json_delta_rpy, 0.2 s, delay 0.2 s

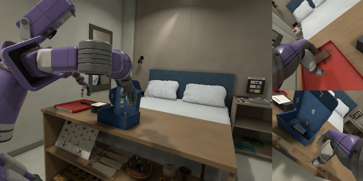R 452 -295 981, -8 -3 -100, 94 34 -8, 68, tips 15 5 125, 21 88 125, 4 88 125, -12 89 122. L 581 393 910, -5 -2 -100, -97 -25 5, 66, tips 15 -6 124, 22 -87 125, 4 -87 125, -12 -88 122. Base. Camera -109 -898 1192, 72 68 -15, 69 -72 6

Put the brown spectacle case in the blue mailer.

{"left": {"position": {"x": 7.0, "y": 14.8, "z": -0.3}, "rotation": {"roll": -0.2, "pitch": -0.5, "yaw": 0.7}}}
